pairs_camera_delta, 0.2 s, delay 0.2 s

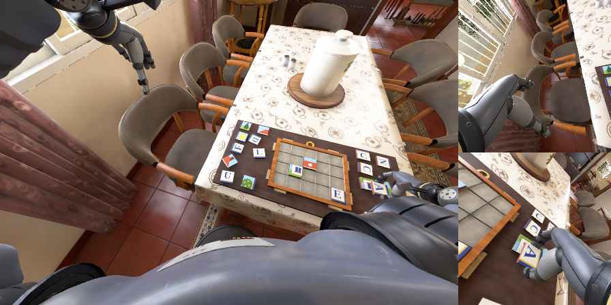R 607 143 606, 0 55 84, 31 -79 52, 51, tips 15 12 124, 24 78 125, 6 78 125, -10 43 56, -22 41 51. L -215 -203 405, 0 54 84, 18 83 -53, 96, tips 15 12 123, 21 -106 124, 4 -106 125, -13 -107 122, -28 -104 102. Base. Camera 653, 0 -54 -84

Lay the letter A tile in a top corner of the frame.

R: position x=-22 y=-30 z=+11 rotation rx=-0.5 ry=-9.9 rz=-15.2 grip=-15 thumb thumb_x=+1 thumb_y=+9 thumb_z=-1 index index_x=-1 index_y=-5 index_z=-1 middle middle_x=+0 middle_y=-5 middle_z=-1 ring ring_x=+0 ring_y=+0 ring_z=+0 little little_x=+0 little_y=+0 little_z=+0 | L: position x=+0 y=+0 z=+0 | base forward=+0 left=+0 turn_left=+0.0
